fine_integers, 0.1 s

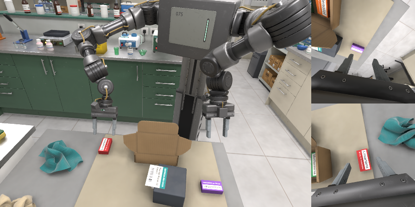R 575 -201 94, 42 21 -88, 45 -90 0, 75. L 439 263 194, 33 24 -91, -58 81 0, 57. Camera 1036 288 682, -75 -38 -55, -47 88 4
57527,-20112,9433,-28677,-6748,-7115,7496,43949,26296,19431,-8361,26094,1775,5703

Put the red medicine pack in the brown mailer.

57645,-20068,8714,-28675,-6749,-7115,7496,43939,26285,19435,-8373,26088,1782,5703
